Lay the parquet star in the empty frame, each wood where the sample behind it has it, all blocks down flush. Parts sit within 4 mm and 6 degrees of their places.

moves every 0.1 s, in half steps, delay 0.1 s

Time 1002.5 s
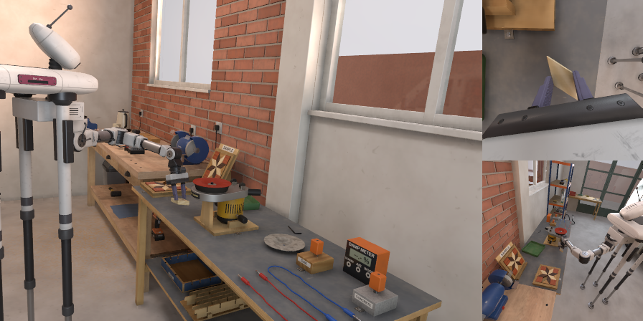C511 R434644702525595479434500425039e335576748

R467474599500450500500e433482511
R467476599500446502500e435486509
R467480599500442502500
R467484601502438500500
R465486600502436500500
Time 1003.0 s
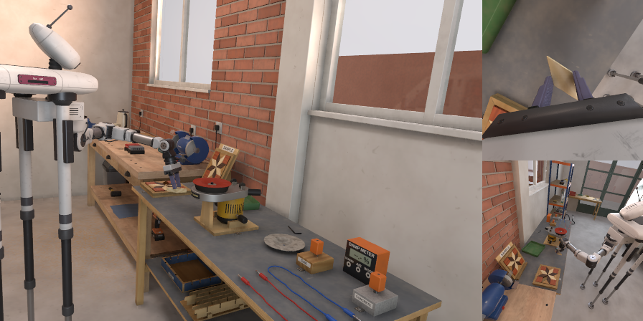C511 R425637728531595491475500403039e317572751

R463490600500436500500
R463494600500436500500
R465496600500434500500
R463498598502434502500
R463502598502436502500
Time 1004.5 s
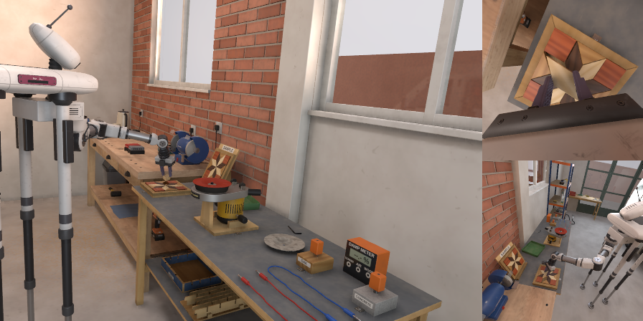C511 R395642805509595531596499473039e308571751

R498516510
R500504502500500500500
hold
R500500498
hold
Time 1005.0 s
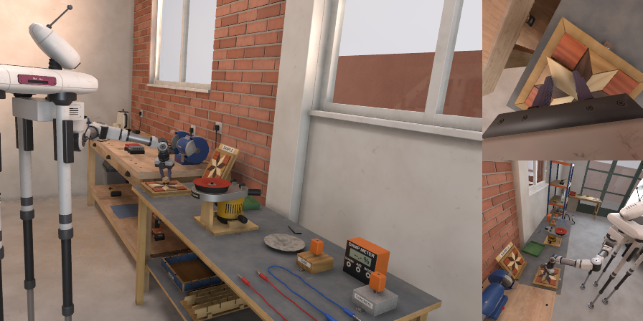C511 R394646809508595532597500477039e309573751

R500500500
hold
hold
R502506498
R502514498
R502520500
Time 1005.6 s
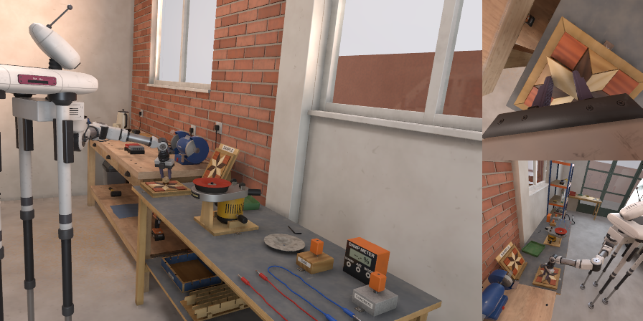C511 R394647809508595532597500477039e309573751

R502522500
R500522500
R500518500
R500512500
R500508500500500502510
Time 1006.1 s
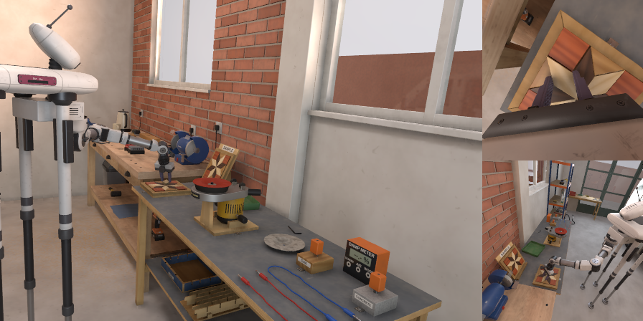C511 R394652809508595532597500477039e310576751

hold
hold
hold
hold
hold
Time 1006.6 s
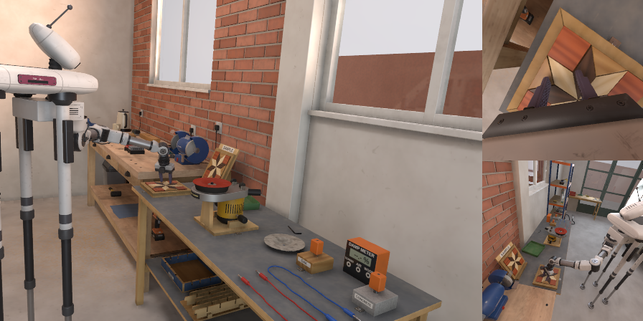C511 R394653809507595531597500477049e311576751

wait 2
R500478500
R500450498500500500540
R502414490500500500540
R503390478498500500540
R508376468498500500540
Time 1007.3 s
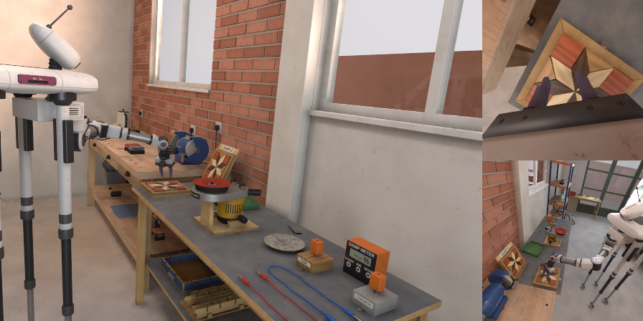C511 R395640807507595532597500477049e309571751

R510378462498500500540
R510396462498502500528
R507422470
R503456482498500502500
R502482492
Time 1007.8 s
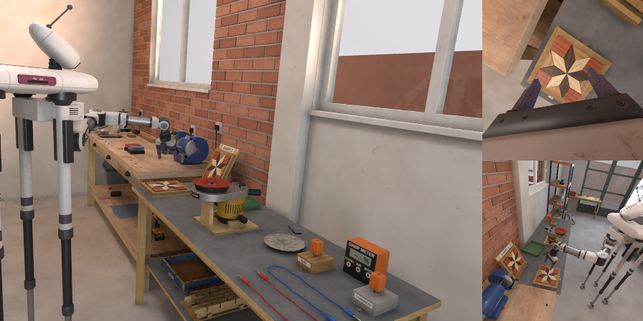C511 R397613799508595530597499476090e307556749

hold
hold
hold
hold
hold
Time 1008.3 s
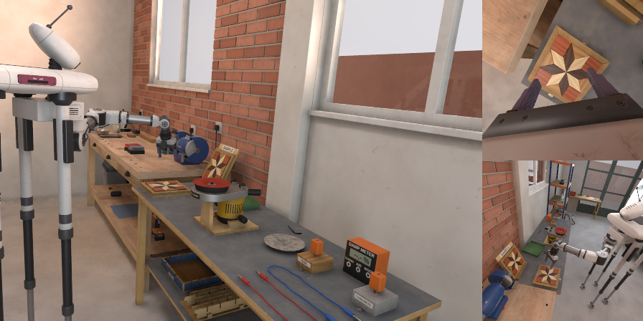C511 R397613798507595530597500477090e307555749

hold
hold
hold
hold
hold
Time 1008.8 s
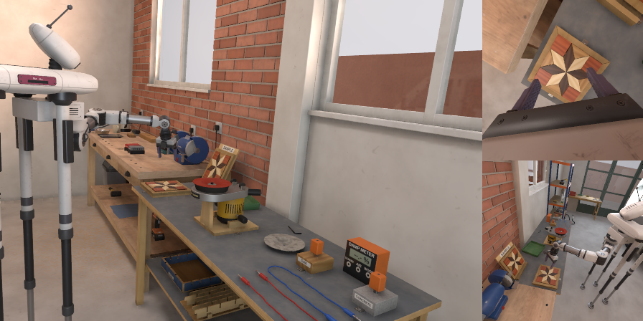C511 R397613798507595530597500477090e307555749

done
